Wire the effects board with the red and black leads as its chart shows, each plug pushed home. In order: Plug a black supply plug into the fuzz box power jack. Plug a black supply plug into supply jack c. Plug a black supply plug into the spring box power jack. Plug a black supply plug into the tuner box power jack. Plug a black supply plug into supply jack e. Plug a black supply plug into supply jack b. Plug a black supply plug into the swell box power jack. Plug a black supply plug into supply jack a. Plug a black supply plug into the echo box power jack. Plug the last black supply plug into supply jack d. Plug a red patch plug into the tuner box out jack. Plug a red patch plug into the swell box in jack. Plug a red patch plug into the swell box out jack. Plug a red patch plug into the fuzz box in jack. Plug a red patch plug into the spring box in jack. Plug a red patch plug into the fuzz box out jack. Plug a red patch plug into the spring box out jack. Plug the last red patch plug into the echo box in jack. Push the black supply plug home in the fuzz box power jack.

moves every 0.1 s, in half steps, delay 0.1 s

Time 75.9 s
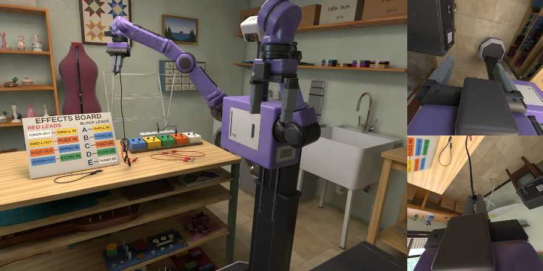C515 R400509564495592462599500486011e478498583 L537528407500600500450500587094e561486486

hold
hold
R502498499500500500500
hold
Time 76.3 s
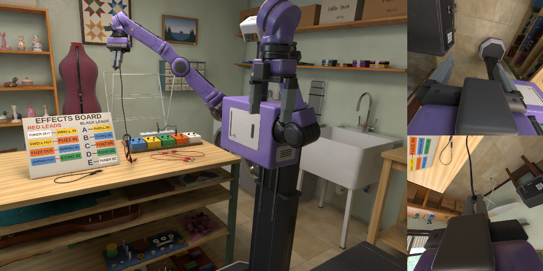C515 R400506565494592461599500485011e472503586 L536528407500600500450500587094e561486486

hold
hold
hold
hold
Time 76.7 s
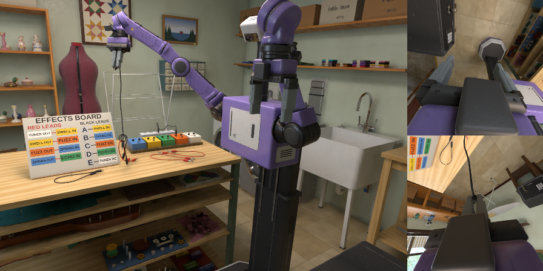C515 R400506565494592461599500485011e472503586 L537528407500600500450500587094e561486486

hold
hold
hold
hold
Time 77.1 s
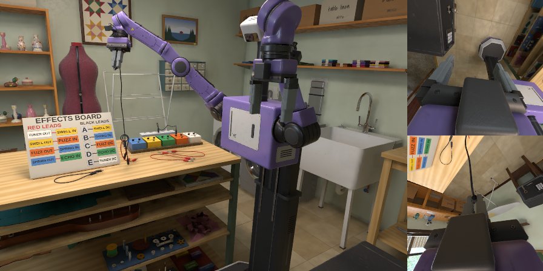C515 R400506565494592461599500485011e472503586 L537528407500600500450500587094e561486486

hold
R506506498502498499500
R513514500502494499500e543462483
R524530502503490501500e566442471
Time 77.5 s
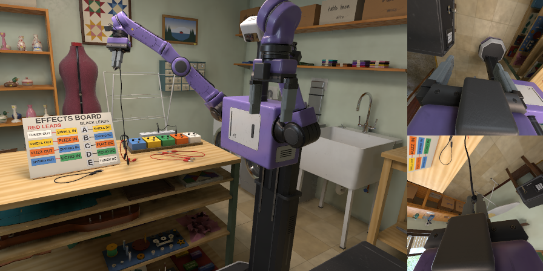C515 R401506564495592462599500486011e473503585 L536528407500600500450500587094e561486486

R535542505503486501500e576440463
R547558507504482501500e581446459
R553570507506480500500
R556576508506478500500
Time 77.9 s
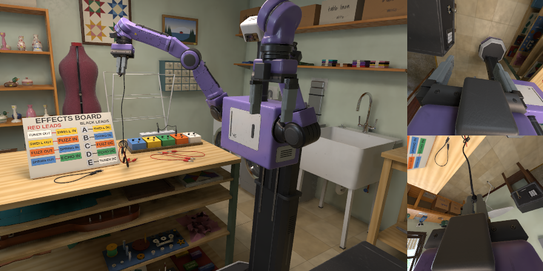C515 R407514565498593463600501495011e485493580 L537528407500600500450500587094e561486486

R558578508506476500500
R560578507508474499500
R560578507508474499500e547488452
R557578506506474500500e541494452
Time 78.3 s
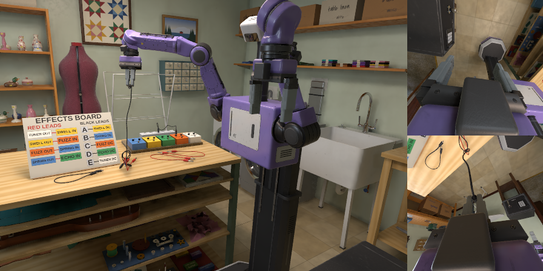C515 R416528566502594466600501509011e496488573 L537528407500600500450500587094e561486486

R557576506504476501500
R556578508504476499500
R555578513501474497500
R553578518497474497500
